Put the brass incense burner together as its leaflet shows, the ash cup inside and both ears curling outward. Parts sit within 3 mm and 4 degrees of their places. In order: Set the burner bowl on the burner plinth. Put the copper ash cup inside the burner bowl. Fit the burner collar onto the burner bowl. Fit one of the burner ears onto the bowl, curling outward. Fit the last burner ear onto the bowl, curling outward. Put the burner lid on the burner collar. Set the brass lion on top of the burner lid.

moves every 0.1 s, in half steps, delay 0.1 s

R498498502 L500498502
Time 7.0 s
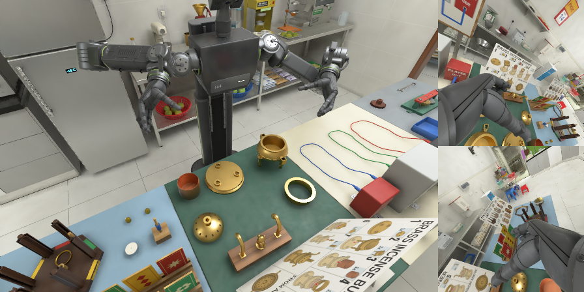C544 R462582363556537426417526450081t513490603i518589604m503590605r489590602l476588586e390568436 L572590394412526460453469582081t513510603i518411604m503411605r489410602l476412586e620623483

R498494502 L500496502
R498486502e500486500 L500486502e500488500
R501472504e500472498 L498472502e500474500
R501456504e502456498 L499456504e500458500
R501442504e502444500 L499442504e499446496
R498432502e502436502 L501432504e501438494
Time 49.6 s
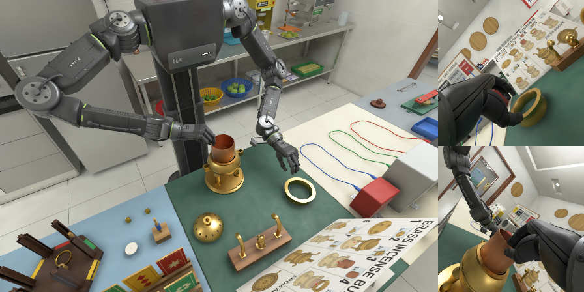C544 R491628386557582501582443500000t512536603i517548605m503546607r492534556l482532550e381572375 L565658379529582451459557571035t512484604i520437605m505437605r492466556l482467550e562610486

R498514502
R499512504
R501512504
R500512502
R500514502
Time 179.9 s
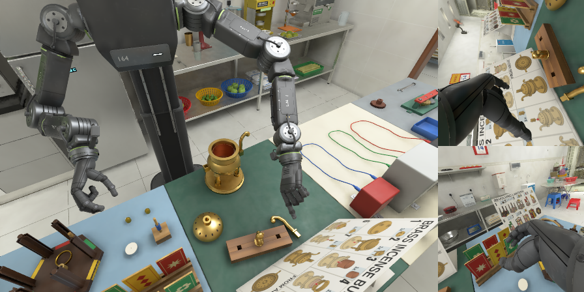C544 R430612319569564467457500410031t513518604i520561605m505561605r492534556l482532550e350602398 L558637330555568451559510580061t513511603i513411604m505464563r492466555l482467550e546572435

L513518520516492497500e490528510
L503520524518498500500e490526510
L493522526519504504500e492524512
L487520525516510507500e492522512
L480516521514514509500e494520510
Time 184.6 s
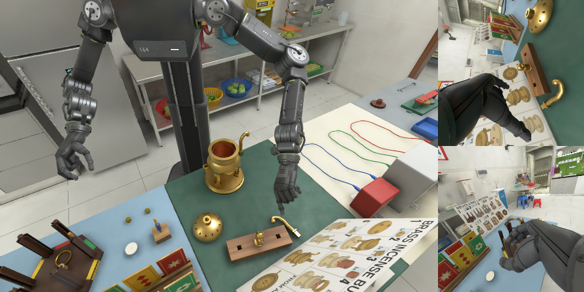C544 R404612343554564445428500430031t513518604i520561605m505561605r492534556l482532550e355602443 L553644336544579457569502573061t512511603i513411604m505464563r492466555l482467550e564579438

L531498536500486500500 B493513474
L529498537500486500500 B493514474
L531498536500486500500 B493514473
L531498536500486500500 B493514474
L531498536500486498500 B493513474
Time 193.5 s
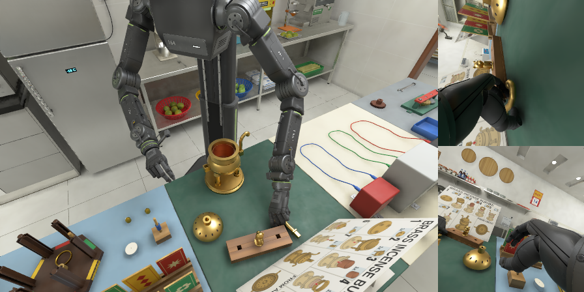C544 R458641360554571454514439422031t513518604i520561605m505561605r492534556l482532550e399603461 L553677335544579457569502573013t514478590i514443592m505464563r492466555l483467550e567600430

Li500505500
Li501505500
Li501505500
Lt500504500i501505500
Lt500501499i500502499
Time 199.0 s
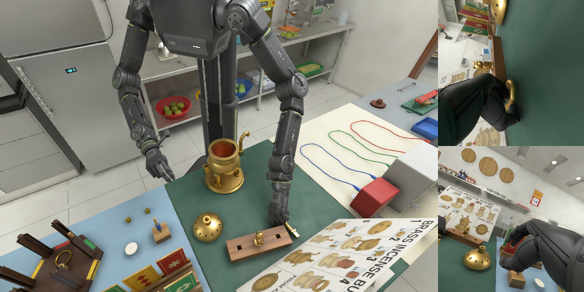C544 R458641360554571454515439422031t513518604i520561605m505561605r492534556l482532550e399603461 L553677335544579457569502573003t514473590i515451591m506464558r492466552l483467547e567600430

Li501505498m500500497r500500498l500500498
Lt501495498m500500497r500500498l500500498
hold
Lm500500498r500500498l500499498
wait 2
L498494502m500499499r499499499l500499499
L498488502
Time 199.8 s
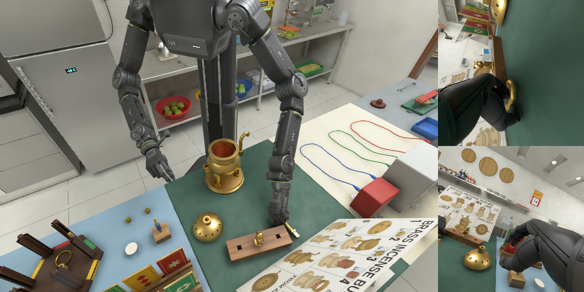C544 R458641360554571454514439422031t513518604i520561605m505561605r492534556l482532550e399603461 L553677335544579457569502573003t514473590i516451591m506463553r492466548l482466544e567600430

L498482502
L500480502
L498484502r500499499
L498488502
Lr500499499
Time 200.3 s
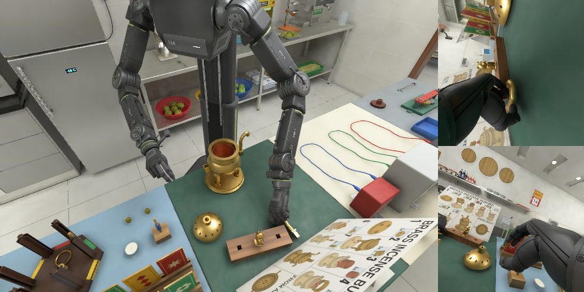C544 R458641360554571454515439422031t513518604i520561605m505561605r492534556l482532550e399603461 L553674335544579457569502573003t514473590i516451592m506462553r491465547l482465543e569599431

Lt501493497i501507497r500499500l500499500
Lt501492496i501508496
Lt501491496i501509495
Lt502489495i502510494
L498488502t502489494i502511493
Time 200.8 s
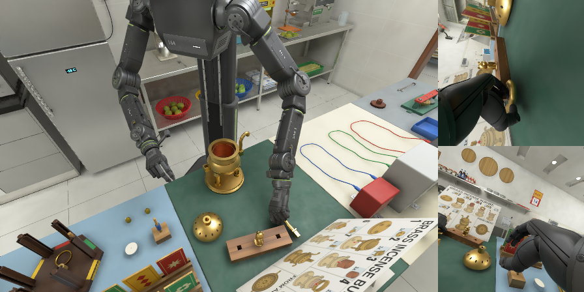C544 R458641360554571454515439422031t513518604i520561605m505561605r492534556l482532550e399603461 L553674335544579457569502573003t514473590i515452592m506462553r491464547l482465543e569599431

L498476502t502487494i502512493
L500460502
L501448504
L498438502
L497434503
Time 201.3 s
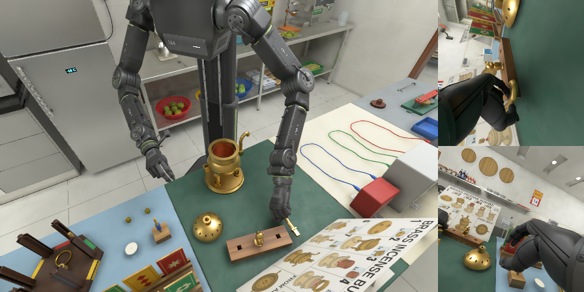C544 R458641360554571454515439422031t513518604i520561605m505561605r492534556l482532550e399603461 L553668335544579457569502573002t513472590i516452592m506462553r491464547l482465543e572596431

L491432504
L484432503
L482438504505500503500
L480446504512500508500
L476450503521500512500
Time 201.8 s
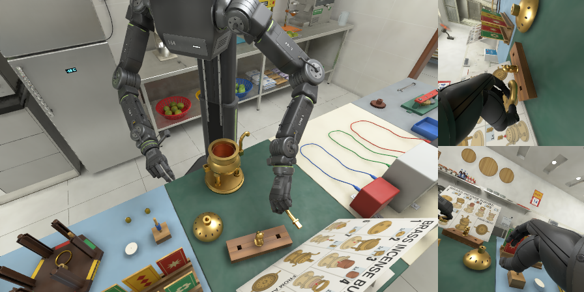C544 R458641360554571454514439422031t513518604i520561605m505561605r492534556l482532550e399603461 L551655336543580458569501573002t513472590i516452592m506462553r491464547l482465543e580587430

L470452505528500514500
L462450504534500517500t505488494
L454448506539498520500
L450446507542498522500
L448444507542498524500
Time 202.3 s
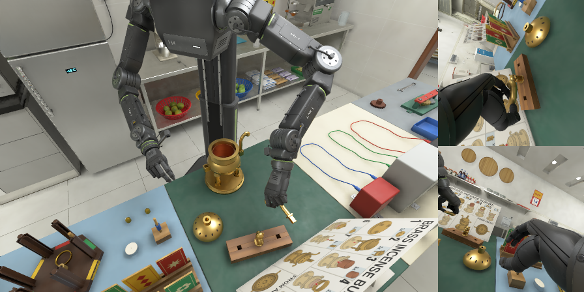C544 R458641360554571454514439422031t513518604i520561605m505561605r492534556l482532550e399603461 L543646337533592478569493572003t516472590i516452592m506462553r491464547l482464543e584572418

L448444507542498524500
L446446508542498524500
L444448508542498524500
L443450511542500525500
L443452512541500526500
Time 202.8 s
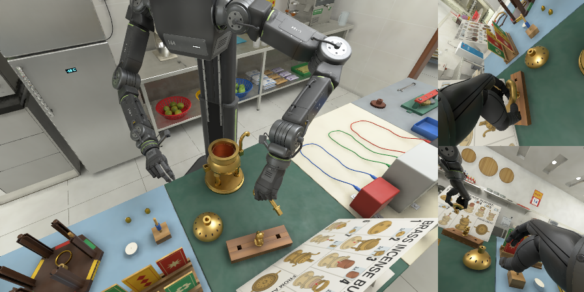C544 R458641360554571454514439422031t513518604i520561605m505561605r492534556l482532550e399603461 L534638339521598502569484571003t516473590i516452592m506462553r491464547l482464543e583565410

L442454515541500526500
L443458519540500524500
L440460524542500524500
L431460532540500524500
L423458540540500524500
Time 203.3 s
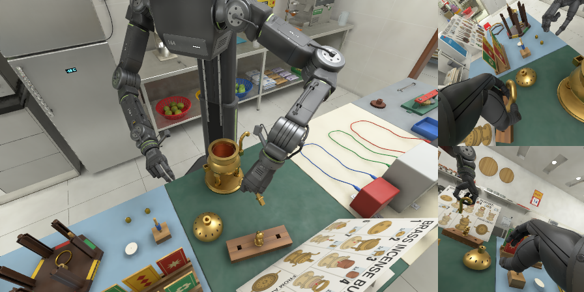C544 R458641360554571454515439422031t513518604i520561605m505561605r492534556l482532550e399603461 L521629343503595533572475564003t516473590i516452592m506462553r491464547l482464543e577571405

L415462550540498522500t501488494e472516475
L414466558539498520500e478502476
L415472562537498520500e480498476
L416478566537498520500e480506482
L417480568538498522500e480508484
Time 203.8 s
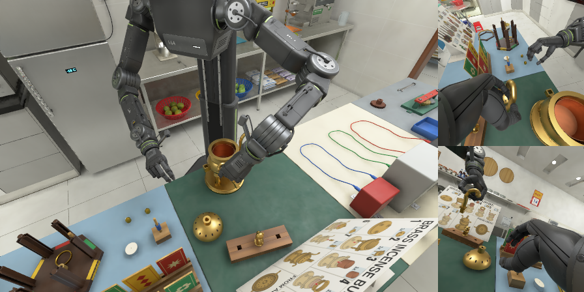C544 R458641360554571454514439422031t513518604i520561605m505561605r492534556l482532550e399603461 L504623354491582556576470558003t516473590i516452592m506462553r491464547l482464543e572573401

L419482567537498520500e479514486
L424484564535498519500e477520489
L431488558531498518500e478526495
L444494551526500515500
L457500546519500512500
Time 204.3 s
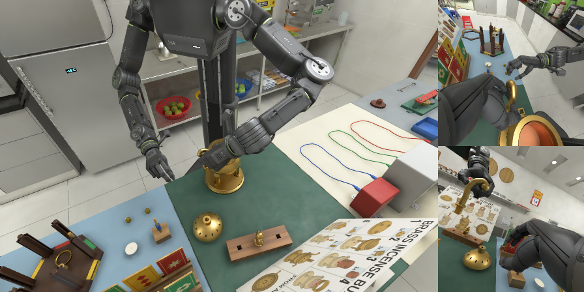C544 R458641360554571454514439422031t513518604i520561605m505561605r492534556l482532550e399603461 L490620366481567572579467552003t516473590i516452592m506462553r491464547l482464543e569575399

L469506544514500507500
L476512542
L482516541
L487516536
L493512524
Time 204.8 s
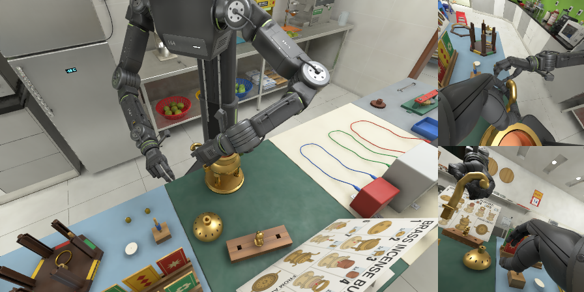C544 R458641360554571454515439422031t513518604i520561605m505561605r492534556l482532550e399603461 L484622374479561577580466549003t516473590i516452592m506462553r491464547l482464543e568579401

hold
Lt500488494i502512492
L499498504
hold
hold
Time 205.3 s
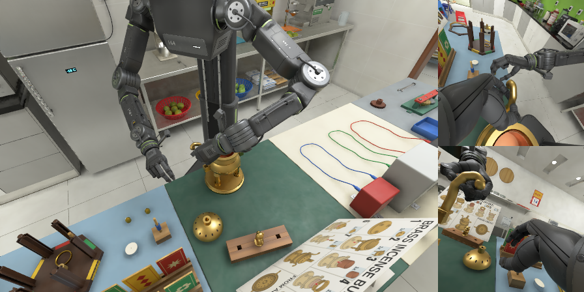C544 R458641360554571454515439422031t513518604i520561605m505561605r492534556l482532550e399603461 L484623376479561577580466549003t515473591i515452592m506462553r491464547l482464543e569579401

L501502504501498506500
L501508504502498510500
L503514505506496517500
L504520507507496521500
L504520507506496519500
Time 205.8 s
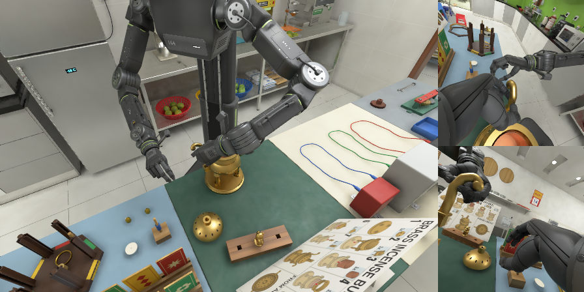C544 R458641360554571454515439422031t513518604i520561605m505561605r492534556l482532550e399603461 L484624376474558577582470549003t515473591i515452592m506462553r491464547l482464543e569580403

L501518506503498514500
L501516506
L499516504
hold
L499506504500500500500
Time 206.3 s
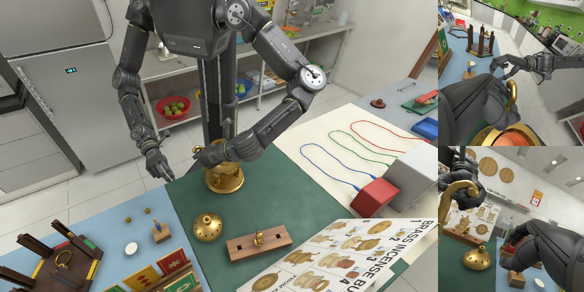C544 R458641360554571454515439422031t513518604i520561605m505561605r492534556l482532550e399603461 L484628377469554578583475550003t515473591i515452592m506462553r491464547l482464543e569584405

hold
hold
L500498502
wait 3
L500500502500500498500
L500502502
L500504502
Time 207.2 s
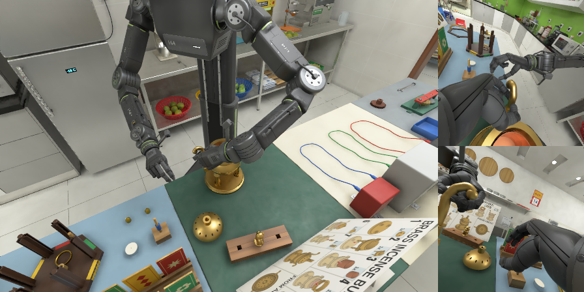C544 R458641360554571454515439422031t513518604i520561605m505561605r492534556l482532550e399603461 L485629377469554578583475550003t515473591i515452592m506462553r491464547l482464543e568584405

L500504502
L498504502
L499504504
L499504504
L499506504
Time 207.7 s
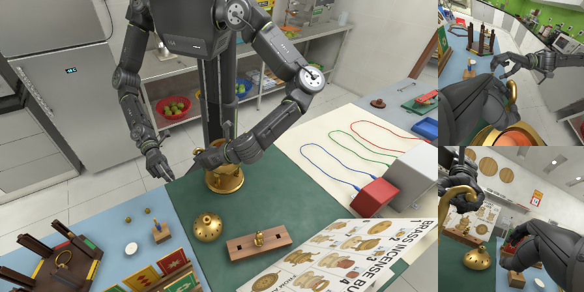C544 R458641360554571454515439422031t513518604i520561605m505561605r492534556l482532550e399603461 L485630377470554578583475550003t515473591i515452592m506462553r491464547l482464543e568584405

L498506502
L498508502
L500510502
L500512502
L500512502
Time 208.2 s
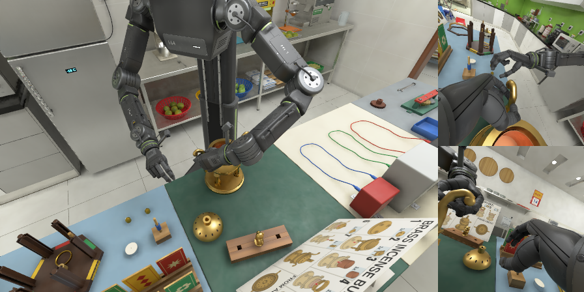C544 R458641360554571454515439422031t513518604i520561605m505561605r492534556l482532550e399603461 L485632377470554579583474550003t515473591i515452592m506462553r491464547l482464543e568585405

L501512504
L501510504
hold
hold
hold
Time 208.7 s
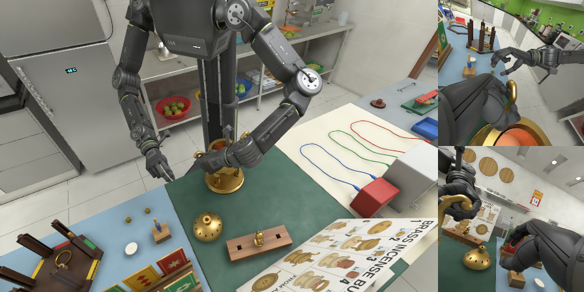C544 R458641360554571454515439422031t513518604i520561605m505561605r492534556l482532550e399603461 L485634377470554579583475550003t515473591i515452592m506462553r491464547l482464543e567586406

hold
Rt500494500i500506500m500505500 L498500502t500494498i501507497
Rt500492500i500508500m500507500 Lt501500500i500501500
Lt500501500i500499500
Lt500502500i500498500
Lt500502499i500498499
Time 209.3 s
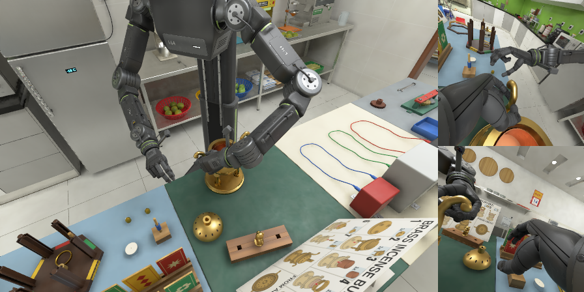C544 R458641360554571454515439422045t513511604i520568605m505568605r492534556l482532550e399603461 L485635377470554578583475550005t515474591i515451592m506462553r491464547l482464543e567586406

Lt500503500i500497500
Lt499506500i499493500m500501504r500500501l500502502
Lt499503500m500501506r500502505l500501503
Lm500501506r500501504l501502504
Lt500499500m500500505l500500502
